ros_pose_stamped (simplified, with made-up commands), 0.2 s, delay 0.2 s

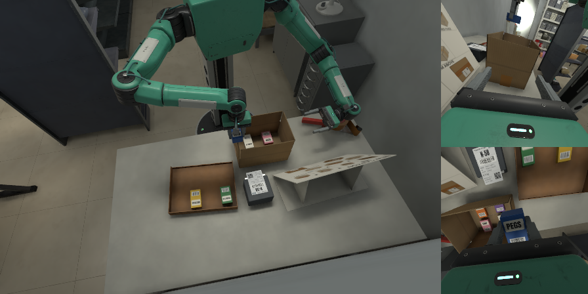R 560 -135 276, 4 -1 -100, -20 -98 1, 45. L 552 272 149, -12 -99 -8, -99 11 6, 100. Base. Camera 1055 -326 1066, -50 11 -86, 33 94 -7
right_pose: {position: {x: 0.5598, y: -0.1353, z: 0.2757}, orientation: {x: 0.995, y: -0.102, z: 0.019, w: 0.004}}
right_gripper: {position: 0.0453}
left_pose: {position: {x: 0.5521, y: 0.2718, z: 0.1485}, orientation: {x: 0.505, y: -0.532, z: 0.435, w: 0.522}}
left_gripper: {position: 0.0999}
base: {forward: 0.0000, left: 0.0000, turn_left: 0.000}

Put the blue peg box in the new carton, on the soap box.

right_pose: {position: {x: 0.5237, y: -0.0208, z: 0.2758}, orientation: {x: 0.996, y: -0.083, z: 0.016, w: 0.005}}
right_gripper: {position: 0.0407}
left_pose: {position: {x: 0.5519, y: 0.2716, z: 0.1477}, orientation: {x: 0.505, y: -0.532, z: 0.435, w: 0.522}}
base: {forward: 0.0001, left: 0.0001, turn_left: 0.000}
